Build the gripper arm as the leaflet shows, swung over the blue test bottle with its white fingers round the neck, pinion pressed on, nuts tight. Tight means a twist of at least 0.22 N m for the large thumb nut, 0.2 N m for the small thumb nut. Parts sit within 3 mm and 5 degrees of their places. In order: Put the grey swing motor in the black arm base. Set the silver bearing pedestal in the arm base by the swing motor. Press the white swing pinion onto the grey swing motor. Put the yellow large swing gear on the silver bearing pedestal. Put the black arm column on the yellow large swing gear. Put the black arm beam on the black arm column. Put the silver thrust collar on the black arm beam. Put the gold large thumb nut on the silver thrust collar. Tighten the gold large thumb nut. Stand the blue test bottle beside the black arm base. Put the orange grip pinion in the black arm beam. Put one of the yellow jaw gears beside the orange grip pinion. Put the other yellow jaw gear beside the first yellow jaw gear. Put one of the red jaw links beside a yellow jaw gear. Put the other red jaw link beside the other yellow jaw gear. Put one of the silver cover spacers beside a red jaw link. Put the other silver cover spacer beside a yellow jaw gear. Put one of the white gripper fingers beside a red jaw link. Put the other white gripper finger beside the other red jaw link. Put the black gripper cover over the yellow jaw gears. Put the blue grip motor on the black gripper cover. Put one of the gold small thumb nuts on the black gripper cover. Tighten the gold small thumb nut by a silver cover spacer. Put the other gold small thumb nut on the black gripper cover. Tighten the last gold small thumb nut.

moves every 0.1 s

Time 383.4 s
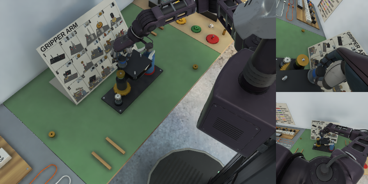C558 R487705420497600499402497483020t513523604i520555605m505555605r491536547l482535543e574652445

Rt502512497i499494498m500493497
Rt500504499i500498499m500498499
Rt499499500i500501500m500501500r500499500
Rt499497500i500503500m500503500
Rt500495500i500505500m500505500
Rt500490500i500509500m500510500r500500501l500500502
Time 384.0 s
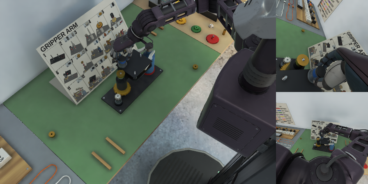C558 R487705420497600499402497483026t512520604i520559605m505559605r492535547l482535543e574652445

Rt500493500i500507500r500499505l500499503
Rt500496500m500504500l500499505
R500500499
Rr500500502
Rr500500502l500500501
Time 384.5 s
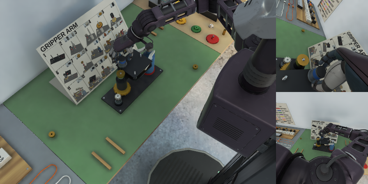C558 R487705420497600499402497483040t513513604i520566605m505566605r492534553l482534548e574652445

Rl500500501
Rr500500502
hold
Rl501500501
R500498499r500500501
R501488498e502490502
R499478497l500499501
R491473493
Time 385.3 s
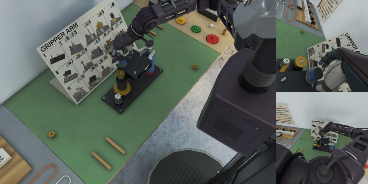C558 R487701420497600499402497483040t513513604i520566605m505566605r492534556l482533550e574649446

R482474487
R473483480
R467494476
R469504478
R476510482
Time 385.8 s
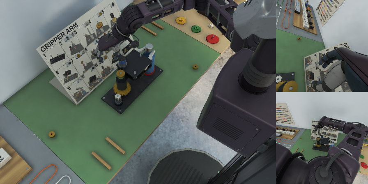C558 R473695411498600499402498483040t513513604i520566605m505566605r492534556l482533551e559647442

R487515489
R496516496
R500510499
hold
hold
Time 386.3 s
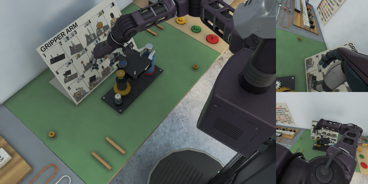C558 R470701408497600499402497483040t513513604i520566605m505566605r492534556l482533551e555651440

hold
hold
B500501500
B501509500
B502523500
B503538500
